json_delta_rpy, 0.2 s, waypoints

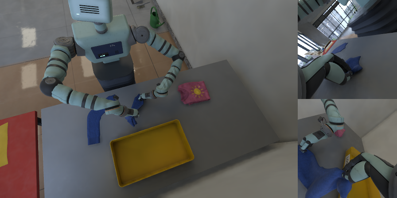R 545 44 162, 0 1 -100, 34 94 0, 0, tips 11 34 103, 17 45 105, 3 46 104. L 400 151 13, -4 -17 -99, 22 96 -17, 0, tips 14 -38 99, 17 -49 103, 4 -53 103. Base. Camera 791 25 998, -36 16 -92, 31 95 4

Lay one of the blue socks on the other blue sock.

{"right": {"position": {"x": 0.2, "y": 0.0, "z": 0.0}, "thumb": {"thumb_x": 4.6, "thumb_y": 22.8, "thumb_z": -11.1}, "index": {"index_x": -0.1, "index_y": -18.4, "index_z": -9.0}, "middle": {"middle_x": 1.1, "middle_y": -6.7, "middle_z": -3.1}}, "left": {"position": {"x": 0.3, "y": -1.3, "z": 0.3}, "rotation": {"roll": -0.6, "pitch": 0.2, "yaw": 0.0}, "thumb": {"thumb_x": 0.0, "thumb_y": -3.0, "thumb_z": 0.0}, "index": {"index_x": 0.5, "index_y": 4.6, "index_z": -1.2}, "middle": {"middle_x": 0.0, "middle_y": 3.0, "middle_z": 0.0}}}
